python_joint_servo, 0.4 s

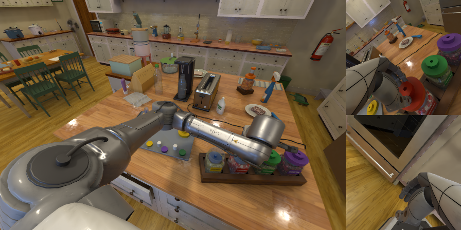R joints 0 17 -75 22 -129 43 3, -19 -319 472, 0 1 -100, -93 -37 0, 30, tips 15 28 134, 25 74 135, 6 74 135, -11 74 131. L joints 64 27 -69 115 33 -105 98, 597 -12 1117, 0 0 -100, -99 -17 0, 31, tips 15 -27 134, 26 -74 136, 6 -72 135, -12 -47 60. Torso joints 892. Base. Head 35 40. Camera 124 48 1601, 63 44 -64, 57 -82 0
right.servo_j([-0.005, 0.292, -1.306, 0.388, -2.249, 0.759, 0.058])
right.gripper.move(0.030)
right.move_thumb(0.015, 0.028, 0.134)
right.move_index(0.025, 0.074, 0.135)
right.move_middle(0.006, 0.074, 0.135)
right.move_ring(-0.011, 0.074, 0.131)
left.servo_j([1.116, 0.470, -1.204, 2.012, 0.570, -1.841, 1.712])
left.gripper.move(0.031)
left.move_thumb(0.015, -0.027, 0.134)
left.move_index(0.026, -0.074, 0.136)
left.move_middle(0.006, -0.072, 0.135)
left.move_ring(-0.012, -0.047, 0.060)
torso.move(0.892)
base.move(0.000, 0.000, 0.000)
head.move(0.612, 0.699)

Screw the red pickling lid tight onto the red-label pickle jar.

right.servo_j([-0.005, 0.293, -1.307, 0.392, -2.250, 0.760, 0.060])
left.servo_j([1.085, 0.471, -1.244, 1.991, 0.529, -1.795, 1.722])
left.gripper.move(0.015)
left.move_thumb(0.014, -0.055, 0.125)
left.move_index(0.024, -0.056, 0.131)
left.move_middle(0.006, -0.061, 0.131)
left.move_ring(-0.011, -0.046, 0.060)
